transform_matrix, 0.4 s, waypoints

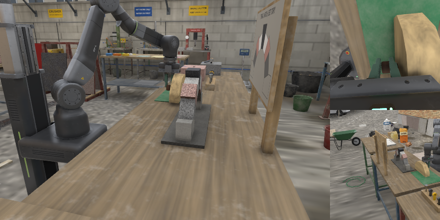R 446 350 69, -1 0 -100, 100 -5 -1, 20. Base. Camera 654 -828 333, -18 93 -32, 98 19 1
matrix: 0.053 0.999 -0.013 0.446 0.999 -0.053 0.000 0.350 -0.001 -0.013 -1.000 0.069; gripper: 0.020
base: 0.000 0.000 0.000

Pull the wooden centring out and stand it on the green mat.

matrix: 0.053 0.999 0.006 0.447 0.999 -0.053 -0.002 0.425 -0.002 0.006 -1.000 0.068; gripper: 0.000
